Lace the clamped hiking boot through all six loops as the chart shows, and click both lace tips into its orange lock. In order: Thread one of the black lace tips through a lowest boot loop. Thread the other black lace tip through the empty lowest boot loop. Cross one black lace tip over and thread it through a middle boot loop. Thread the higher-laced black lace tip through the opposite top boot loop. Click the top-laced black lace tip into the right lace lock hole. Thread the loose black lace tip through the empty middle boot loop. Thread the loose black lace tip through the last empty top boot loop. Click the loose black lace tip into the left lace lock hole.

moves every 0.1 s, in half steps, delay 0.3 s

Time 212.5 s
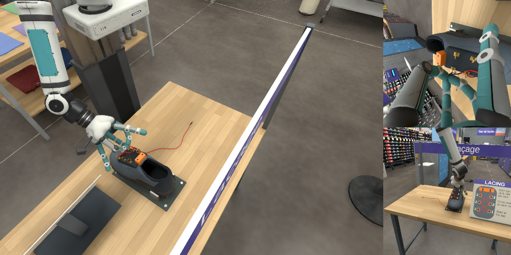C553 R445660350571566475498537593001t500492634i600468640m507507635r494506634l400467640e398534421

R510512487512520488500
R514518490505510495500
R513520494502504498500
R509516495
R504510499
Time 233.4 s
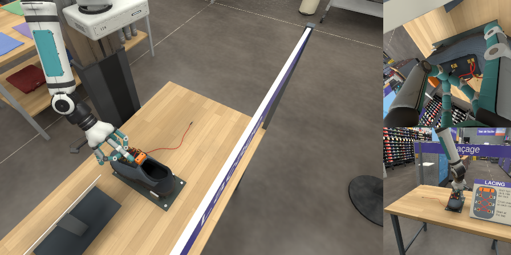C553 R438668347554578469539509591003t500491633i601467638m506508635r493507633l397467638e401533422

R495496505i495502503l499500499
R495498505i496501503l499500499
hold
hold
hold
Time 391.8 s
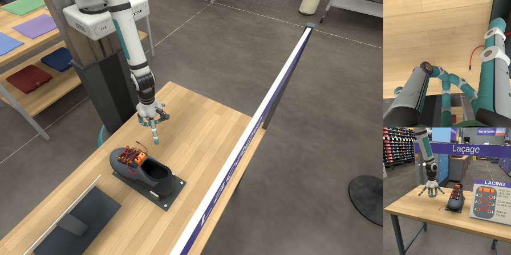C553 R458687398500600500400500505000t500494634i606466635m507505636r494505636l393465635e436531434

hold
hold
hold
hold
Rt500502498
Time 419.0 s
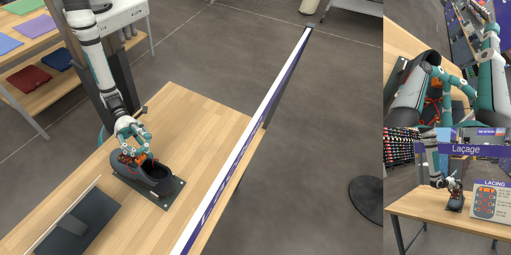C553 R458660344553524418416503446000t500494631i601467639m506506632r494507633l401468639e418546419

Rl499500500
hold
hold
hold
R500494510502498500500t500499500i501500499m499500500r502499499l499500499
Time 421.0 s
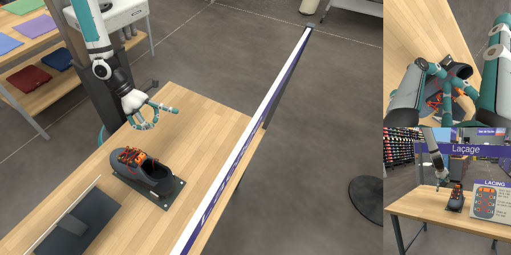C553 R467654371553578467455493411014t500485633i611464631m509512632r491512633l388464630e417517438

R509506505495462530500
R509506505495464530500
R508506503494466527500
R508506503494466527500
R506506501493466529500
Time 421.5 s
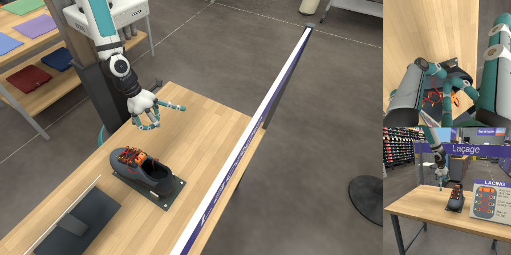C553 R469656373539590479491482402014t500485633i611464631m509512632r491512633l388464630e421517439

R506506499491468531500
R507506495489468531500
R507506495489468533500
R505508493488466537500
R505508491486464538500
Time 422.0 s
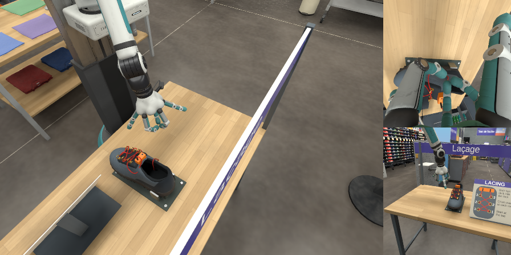C553 R471659373520596482526477406014t500485633i611464631m509512632r491512633l388464630e427519440

R505508491484464540500
R505510491484464540500
R504512485479468541500
R501516478475474541500
R498518471468480539500
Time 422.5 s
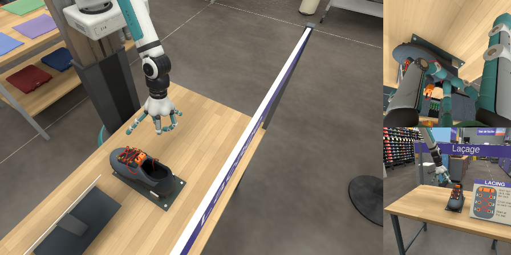C553 R473661370497596474559481421014t500485633i611464631m509512632r491512633l388464630e436523441

R495520465462484539500
R496522463460488538500
R494522463460490538500
R493520467462490535500
R494518471467490529500
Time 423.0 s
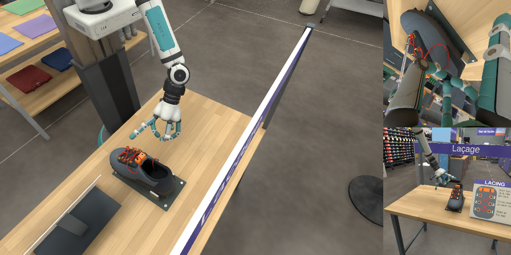C553 R473665363471581448580490441014t500485633i611464631m509512632r491512633l388464630e448534441

R495512479475494520500
R494508489484496514500
R495504495
R494502499498500502500
hold
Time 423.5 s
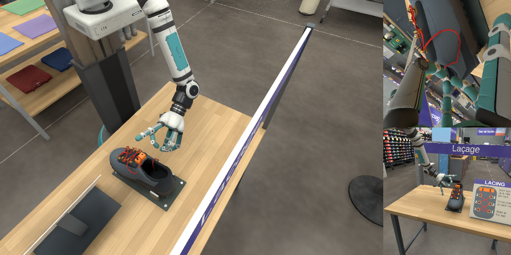C553 R472670353458549424586497450014t500485633i611464631m509512632r491512633l388464630e457552439

hold
R498498500
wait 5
R494500499
hold
hold
hold
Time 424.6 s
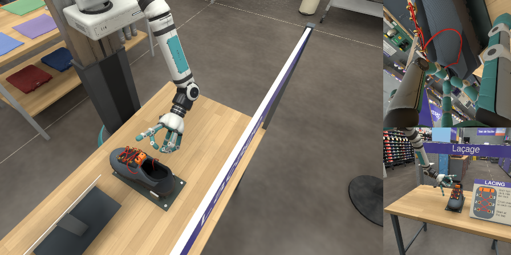C553 R471670353457547423587498450014t500485633i611464631m509512632r491512633l388464630e458555439

R495504495
R489510490
R486516486
R484520485
R486516488
R488508488
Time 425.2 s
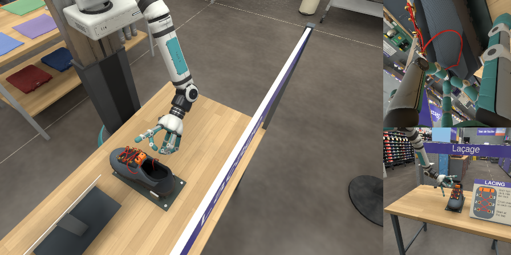C553 R470671351457547423587498450014t500485633i611464631m509512632r491512633l388464630e458556438

R491504491
R493504493
hold
hold
hold
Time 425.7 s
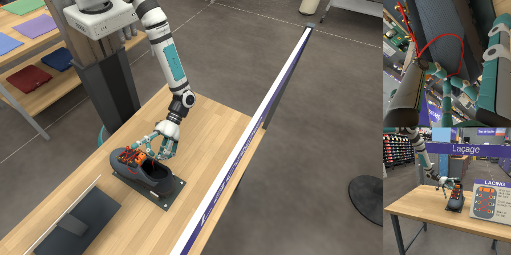C553 R467675348457547423587498450014t500485633i611464631m509512632r491512633l388464630e456560435

hold
R498500500
R498500498
hold
hold
hold
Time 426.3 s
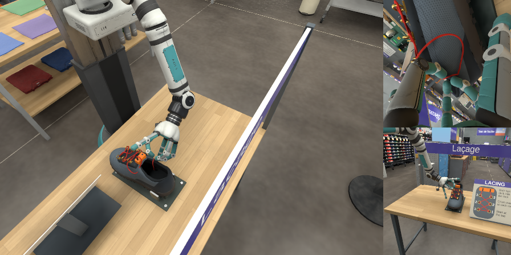C553 R467676347457547423587498450014t500485633i611464631m509512632r491512633l388464630e456560435

Rt500504500i502499498m498498500r502497500
Rt500505500m497497500r503496500
Rt500505500m497497500r503496500
Rt500505500m497496500r503496500
Rt500505500m497496500r504495500
Rt500505500m497496500r504495501
Rt500505500m495495501r505495501
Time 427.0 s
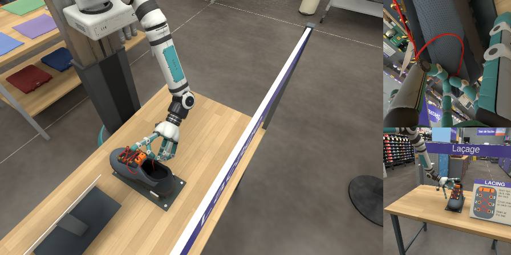C553 R467676347457547423587498450007t500490633i612464630m507510633r493509633l388464630e456560435

Rt500505500m495495501r506494499
Rt500506499m494494499r506494497
R496500499t500504498m495496497r504497497
Rt500504495i499500500m494496496r505496495l501500501
Rt500506494i496501503m493495495r507494494l506502505
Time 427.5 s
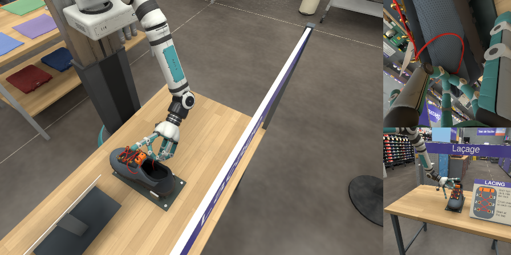C553 R467676347457547423587498450000t500495635i612464630m506506636r494505637l388464630e456560435

Ri494502505r507494494
R496498501i495502504l506502505
R499496504i497501502l506502505
R503492509l506502505
R504486513i501500499l506502504
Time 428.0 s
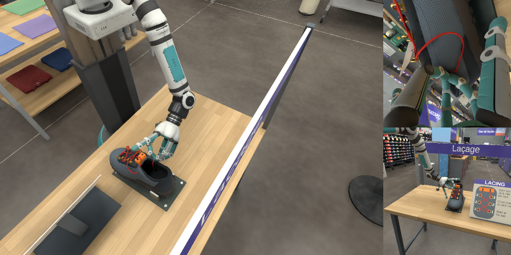C553 R467676347457547423587498450000t500495635i606465635m506504637r494504637l392465633e456560435

R506480515l506502504
R508474515l505501503
R508474513l505501503
R506478511
R503486509t500503497i506498496m495497497r505497497l501500500
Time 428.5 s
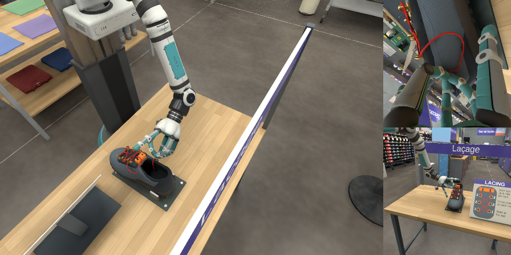C553 R468673349457547423587498450000t500495635i598468641m506504637r494505638l400468639e457558437

R499492504i509497493l494498496
Rt500502497i510496492l490497494
Rt500503497i509497493r505497496l489497493
Ri508497493l492498494
Rt500503497m495497496l495498496
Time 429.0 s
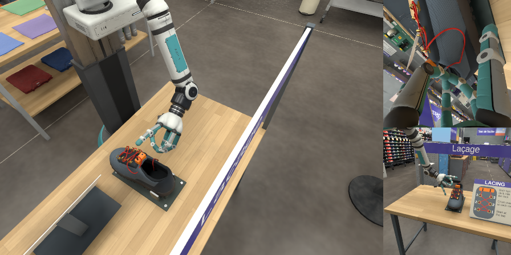C553 R470669352457547423587498450000t500494635i601467640m506505638r494505638l403468641e457553439

Rr504497496l497499497
Ri503499497m496497496
hold
Ri502499498
Rl498499498
Rt500503497i502499498
Ri502500498
Rr504496496l498499498
Ri502500498m496497497
Rl498500498
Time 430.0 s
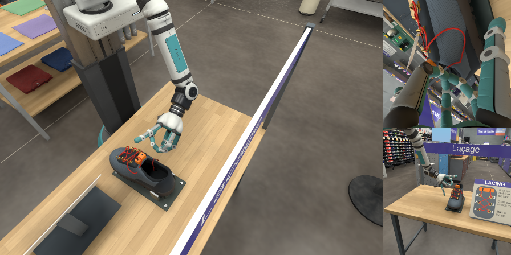C553 R470669352457547423587498450000t500494634i606465635m506504637r494504637l394465635e457554439

Ri503499497l498500498
Ri503499497l498500498
hold
hold
hold
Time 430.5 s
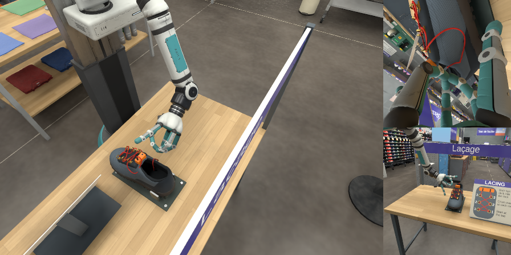C553 R470669352457547423587498450000t500493634i604467637m506504636r494504637l396466637e457554439

hold
Rl496498497
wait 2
Rt500503497
hold
Rl499500499
Ri502499498m496498497
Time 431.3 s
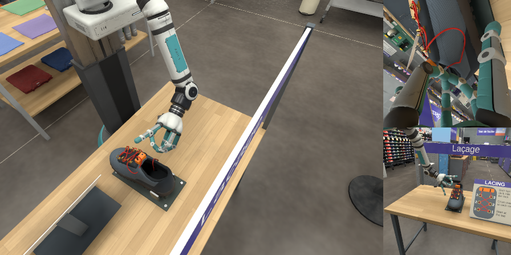C553 R470669352457547423587498450000t500493634i603467638m506504636r494504637l394465635e457554439

R498502498t500500498i506498495m498501497r501500497l497499498
R496504497504500499500t500494499m502506497r497506499
R493510495510502498500t500491499m505509497r495508496
R491512491513504496500m504508498r496507497l494498495
R491516491513504494500r498504498
R493516491513504494500i504499497m500502500r500502500l496499496
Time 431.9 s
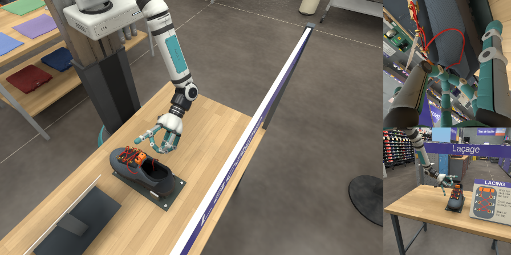C553 R470670351457549424587498450004t500490632i604466637m507506634r492506635l393465634e457554438

R493512491511502496500
R493508491507502497500i504499497l498499498
R493506493t500501500i504498496
R493506493i504498496r501500500l496499496
R493504495m499499500l498500498
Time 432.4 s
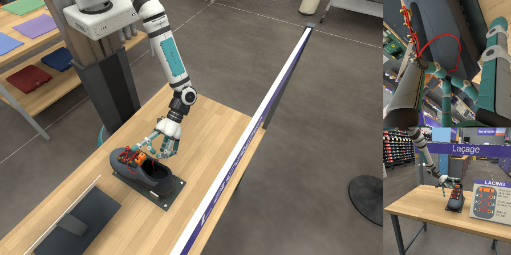C553 R469674349457558431585501447016t500484632i608465634m510513633r490512633l390464632e455555436

R495502495l499500499
Ri503499497r501500500l498499498
hold
Rl498499498
hold
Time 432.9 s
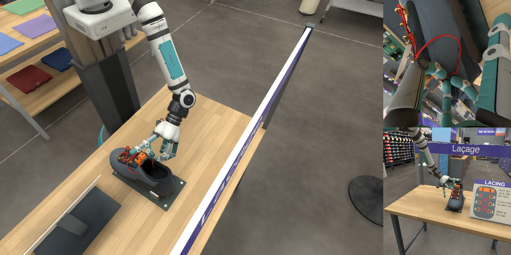C553 R468676347457559432585500447014t500485632i611464631m509512633r491512633l389464631e454556434

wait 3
R496500499
R496500497
R496500497
R496500497
R496502499
R496500499
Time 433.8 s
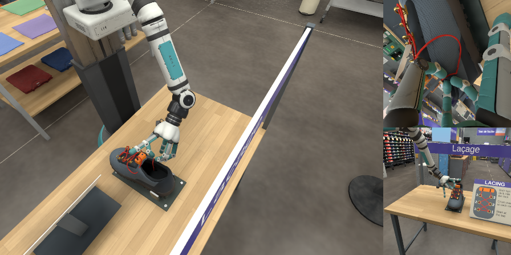C553 R467676347457559432585500447014t500485632i611464631m509512633r491512633l387463629e454557434

R496500499
R496500497
hold
R496500499
Rr499501501
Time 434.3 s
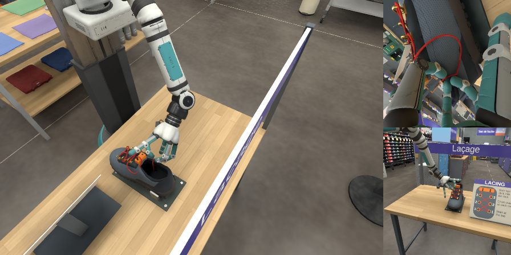C553 R467677346457559432585500447014t500485632i611464631m509512633r492512632l387463629e454557434

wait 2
Rt500502501m499498500r501499501
Rt500505501m497496500r502497501
hold
Rt500505500m497496500r503496501
R496500497t500505500m496496499r503496500
Rt500505500m496495500r503496500
Rt500505500m495495501r504496502
Rt500505500m495495501r504495502
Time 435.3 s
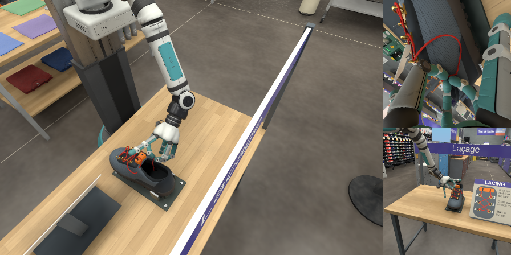C553 R467677346457559432585500447006t500490633i611464631m507509633r493509632l387463629e454557434

Rt500501499m494494499r505495500
Ri502500498
Rt500505495i501500499m496497496r504497496l501500501
R488504496t500508494i498501502m494496495r505496495l504501504
Rt500509494i495502504l507503507
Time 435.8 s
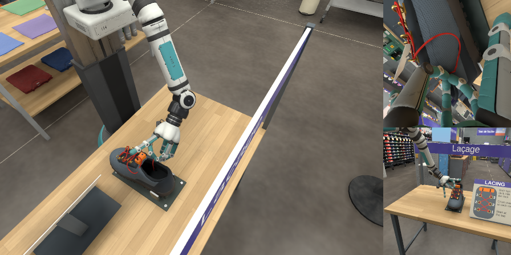C553 R468676347457559431585500447000t500493636i611464631m505505637r494505636l387463629e454557434

Ri493502505l507503506
Ri493502505l507503506
Ri494502504l506502505
Ri494502504
R490502496i494502504l502500501
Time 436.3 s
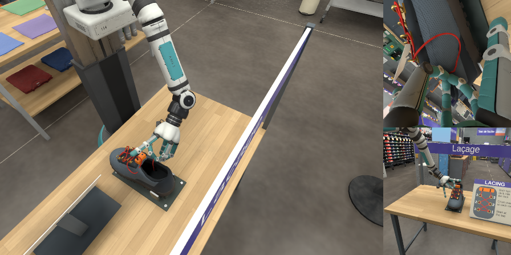C553 R468676347457559431585500447000t500493635i606466635m505504636r494505635l393465635e454557434

R492500499i493502504
R495496503i493502504
R499488508i494502503l503501502
R504482511i495502503r506495495l504501502
R508476515i496501502
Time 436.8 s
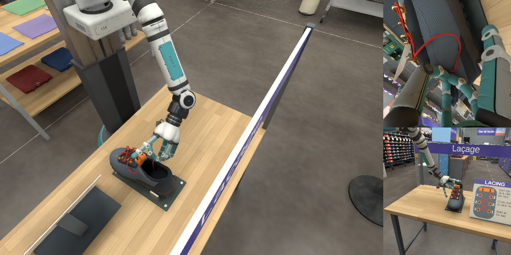C553 R468676347457559432585500447000t500493635i597468641m505504636r494505635l400468640e454557434

R507474517t500506495i499500500m495496496r505496496l501501501
R506478513t500505496i505499497m495497497r505496497l500501500
R505484509i508498496l498500499
Ri509497495l496499497
R500496502m495497496l496498497
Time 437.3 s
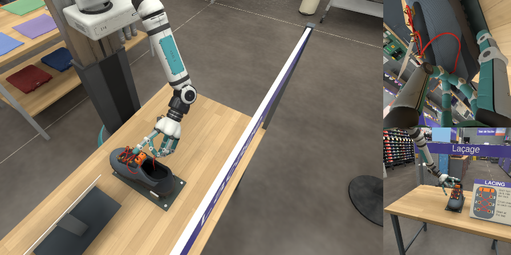C553 R469672350457559432585500447000t500493635i590471645m505504636r494505636l404468642e454552436

Ri504498497
Ri503499498l498499499
hold
Rl499500499
Rl499500499
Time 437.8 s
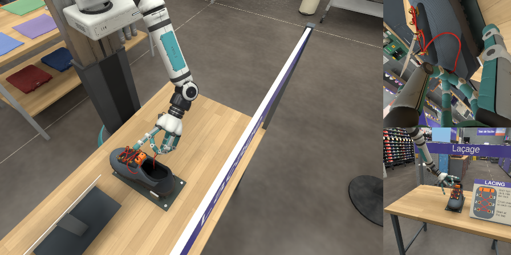C553 R470670351457559432585500447000t500493635i599468640m506505637r494505636l400468639e455551437

R498498502
R499490506l500500499
R500480510
R502468514
R503460521502500498500
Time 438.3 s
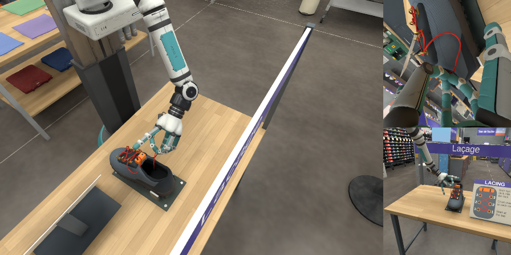C553 R470670351457559432585500447000t500493635i601467638m506505637r494505636l398467638e455551437

R504458527503502492500
R503460535506506485500
R499468542510512473500
R497478544514516462500
R494488540514522460500t500506495m495496496r505496496l500500501
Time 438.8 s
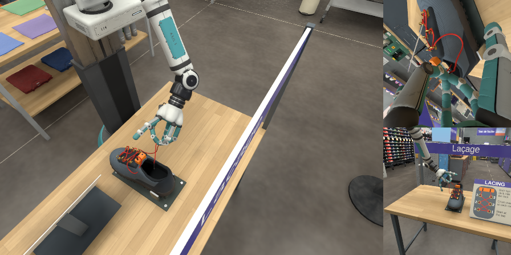C553 R471662356458561432585499447000t500493635i601467638m506505637r494505636l399467638e454542441

R489496535514528460500i498501501l501500501
R485504528512532461500t500507494i496501502m494496495r505496495l502501502
R482508522511534465500i495502503m494495495r506495495l506502504
R483510520513534466500i495502503l506502504
R482508522511536465500i495502503l507502504
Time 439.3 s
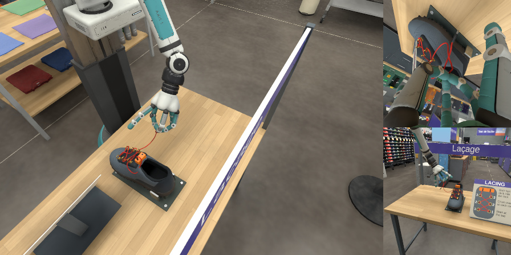C553 R471658367470579446571480432000t500493635i601467639m506504637r494505636l399467638e446527446

R480508521511536467500i495502503l506502503
R480512521511538469500i495501503l505501502
R481514517511540469500i496501502l504501502
R481516517511540471500
R481516517508542475500i498501501
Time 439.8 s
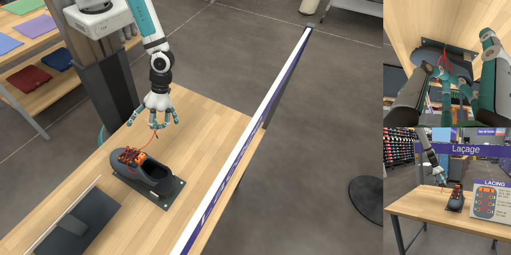C553 R467661373483591463537471412000t500493635i594470643m506504637r494505636l407470643e439522445

R479518517508544477500
R479520517509544479500
R479520515509544479500
R479522515511544481500
R479524515512544486500
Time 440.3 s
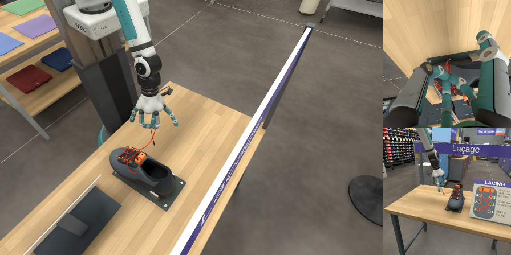C553 R463666379496597476488476404000t500493635i589471645m506504637r494505636l410471645e434521442

R482524513516546490500
R482526511517546495500
R482526509518542499500
R484524510518536501500
R487516506512526500500
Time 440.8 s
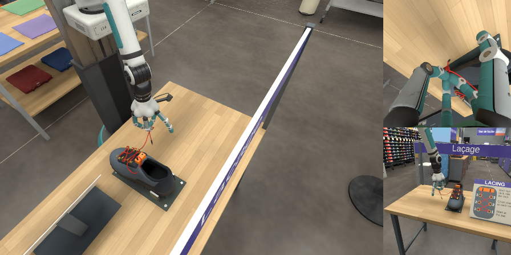C553 R458673382501599488446490416000t500493635i589471645m506504637r494505636l411471645e431524438

R491508505508516499500i501500500
Rt500505495i504498498m495497496r505496496l496499498
Ri507497496l493498496
R500500502500500500500i508497495l491497495
Ri508498496r504497497l492498496
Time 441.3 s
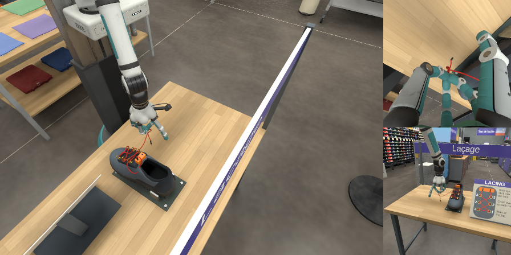C553 R455678384499600500427500432000t500493635i590471645m506504637r494505636l411471645e430529433

R498498500i506498497l494498497
Rl497499498
Ri501500499
Ri502499498l499500499
hold
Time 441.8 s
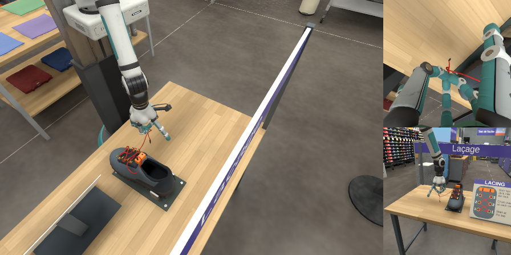C553 R455678384499600501427500432000t500493635i600467639m506504636r494505636l400467639e430529432

Ri501500499
R500498502
hold
hold
hold
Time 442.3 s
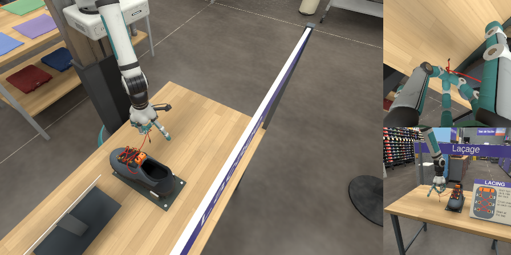C553 R455678384499600501427500432000t500493635i602467638m506504636r494505636l399467638e430529432

hold
R498500502
R497504504
R497508506
R497512506
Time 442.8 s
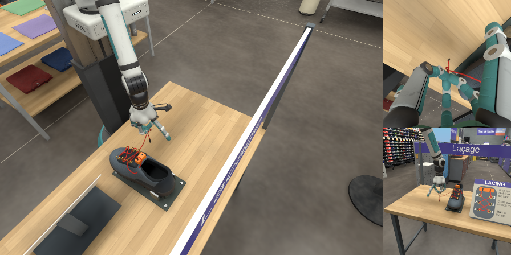C553 R455678384499600501427500432000t500493635i602467638m506504636r494505636l399467638e430529433

R497514506
R497518504
R497520504
R502524500
R507524497
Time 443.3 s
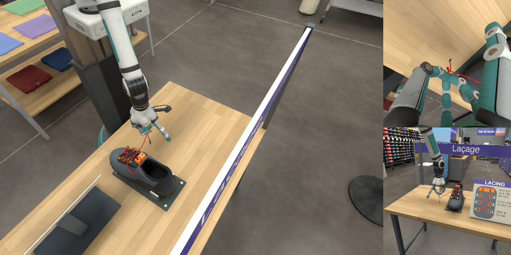C553 R455681385499600501427500432000t500493635i602467638m506504636r494505636l399467638e431531432

R509524493
R511524492
R511524492
R514522490
R514520488
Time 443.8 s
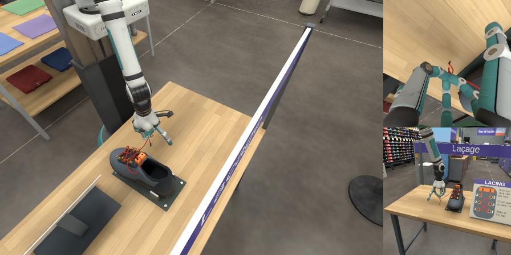C553 R456688384499600501427500432000t500493635i602467638m506504636r494505636l399467638e432536429

R514518488
R514518486
R514518486
R512514490
R509510493
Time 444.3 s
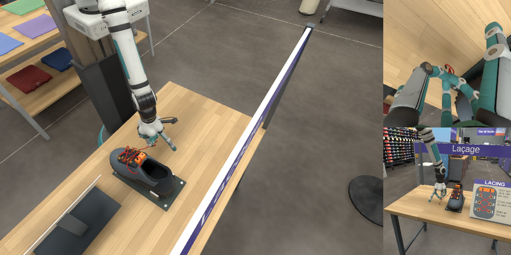C553 R460694381499600501427500432000t500493635i602467638m506504636r494505636l399467638e435543427

R505504497
hold
hold
hold
hold
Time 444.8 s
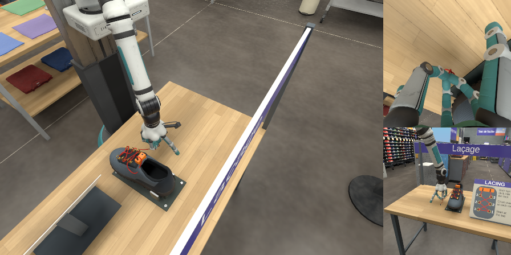C553 R463697378499600501427500432000t500493635i602467638m506504636r494505636l399467638e437548425

Rt500505496
Rt500502497i503499498m497500497r503499497l497499498
Rt500496498i508497494m500504497r499504498l492497494
Rt500493498i510497492m503508498r496508500l490496492
Rt500492498i509497493m503507497r496508499l491497492
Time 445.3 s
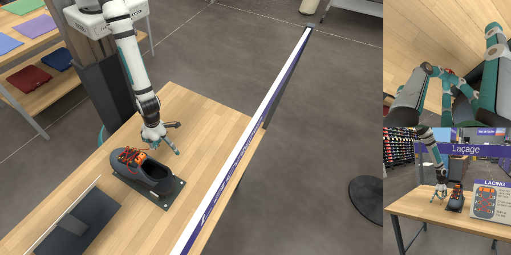C553 R463697379499600501427500432000t500493635i602467638m506504636r494505636l399467638e437548425

Rt500495499r498505498l495498495
Rt500498500m501502499r499502498
Rr500500499
hold
hold
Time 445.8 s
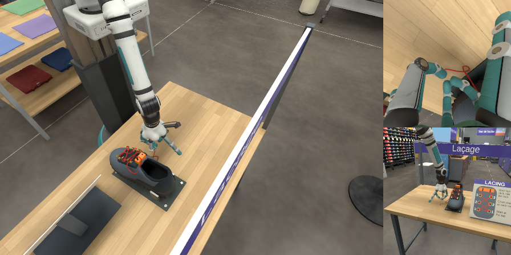C553 R463697379499600501427500432013t500485632i613463629m509512632r491512633l388463630e437548425

hold
hold
hold
hold
hold
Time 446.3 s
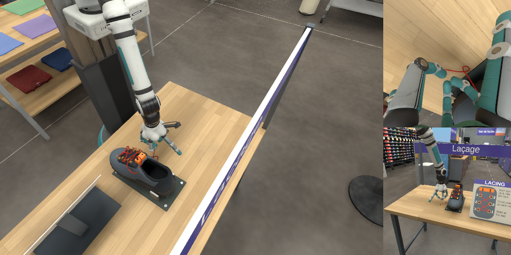C553 R463697379499600501427500432014t500485633i613463629m509512632r491512633l388463629e437548425

hold
hold
hold
hold
hold
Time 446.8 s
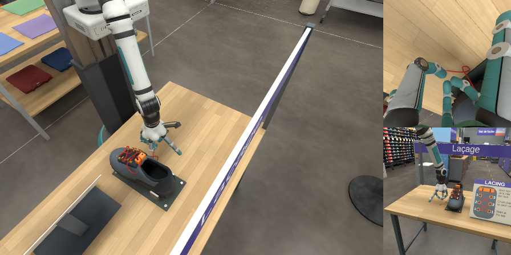C553 R463697379499600501427500432014t500485633i613463629m509512632r491512633l388463629e437548425

hold
hold
hold
hold
hold
